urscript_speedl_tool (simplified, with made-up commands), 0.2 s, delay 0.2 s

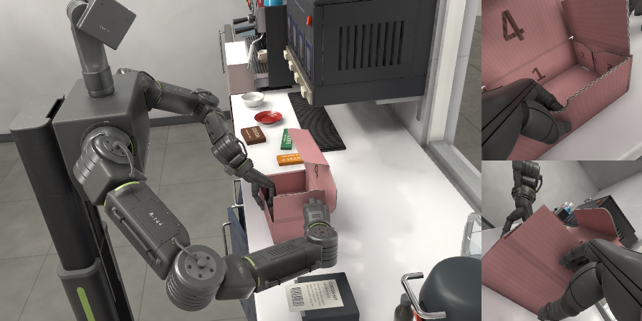R 116 751 917, 6 80 60, 1 -60 80, 65, tips 13 1 105, 17 78 106, 3 80 105, -10 81 102, -23 81 90. L 4 802 1066, 1 94 -34, -100 1 0, 0, tips 12 -35 103, 16 -45 104, 3 -44 104, -11 -43 102, -24 -43 92. Base. Camera 1725, -4 51 86, 100 8 0

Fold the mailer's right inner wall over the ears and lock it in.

right: speedl(in_tool([0.021, 0.045, 0.061, 0.27, -0.03, -0.16]), a=5)
right: rq_move(28)
right: set_thumb([0.000, 0.000, 0.000])
right: set_index([0.001, 0.005, -0.006])
right: set_middle([0.000, -0.005, 0.000])
right: set_ring([0.000, 0.000, 0.000])
right: set_little([0.000, 0.000, 0.000])
left: speedl(in_tool([0.000, 0.000, 0.000, 0.00, 0.00, 0.00]), a=5)
left: rq_move(255)
left: set_thumb([0.000, 0.000, 0.000])
left: set_index([0.000, 0.000, 0.000])
left: set_middle([0.000, 0.000, 0.000])
left: set_ring([0.000, 0.000, 0.000])
left: set_little([0.000, 0.000, 0.000])
set_base([0.000, 0.000, 0.00])
